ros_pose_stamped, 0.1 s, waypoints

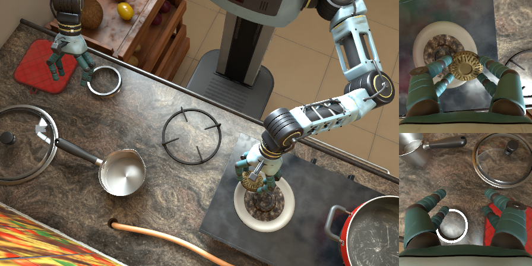R 535 -385 142, 61 13 -78, 21 -98 0, 66, tips 18 -42 131, 19 41 131, -19 41 131, -19 -41 131. L 597 222 152, 36 1 -93, -17 -98 -8, 45, tips 19 30 131, 19 -31 131, -19 -30 131, -19 31 131. Camera 832 128 1041, -31 -10 -94, -41 91 4
right_pose: {position: {x: 0.5351, y: -0.3847, z: 0.1417}, orientation: {x: -0.938, y: -0.100, z: -0.331, w: 0.037}}
right_gripper: {position: 0.0664}
right_thumb: {thumb_x: 0.0184, thumb_y: -0.0415, thumb_z: 0.1305}
right_index: {index_x: 0.0186, index_y: 0.0410, index_z: 0.1308}
right_middle: {middle_x: -0.0186, middle_y: 0.0412, middle_z: 0.1310}
right_ring: {ring_x: -0.0186, ring_y: -0.0413, ring_z: 0.1310}
left_pose: {position: {x: 0.5970, y: 0.2215, z: 0.1516}, orientation: {x: -0.978, y: 0.092, z: -0.184, w: 0.024}}
left_gripper: {position: 0.0454}
left_thumb: {thumb_x: 0.0193, thumb_y: 0.0304, thumb_z: 0.1305}
left_index: {index_x: 0.0186, index_y: -0.0312, index_z: 0.1312}
left_middle: {middle_x: -0.0186, middle_y: -0.0304, middle_z: 0.1309}
left_ring: {ring_x: -0.0186, ring_y: 0.0309, ring_z: 0.1310}

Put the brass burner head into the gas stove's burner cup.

right_pose: {position: {x: 0.5353, y: -0.3856, z: 0.1417}, orientation: {x: -0.938, y: -0.100, z: -0.329, w: 0.034}}
right_gripper: {position: 0.0660}
right_thumb: {thumb_x: 0.0188, thumb_y: -0.0422, thumb_z: 0.1305}
right_index: {index_x: 0.0186, index_y: 0.0407, index_z: 0.1308}
right_middle: {middle_x: -0.0186, middle_y: 0.0410, middle_z: 0.1310}
right_ring: {ring_x: -0.0186, ring_y: -0.0411, ring_z: 0.1310}
left_pose: {position: {x: 0.6159, y: 0.2674, z: 0.1527}, orientation: {x: -0.982, y: 0.088, z: -0.163, w: 0.027}}
left_gripper: {position: 0.0312}
left_thumb: {thumb_x: 0.0187, thumb_y: 0.0172, thumb_z: 0.1272}
left_index: {index_x: 0.0186, index_y: -0.0104, index_z: 0.1257}
left_middle: {middle_x: -0.0186, middle_y: -0.0110, middle_z: 0.1256}
left_ring: {ring_x: -0.0186, ring_y: 0.0104, ring_z: 0.1256}
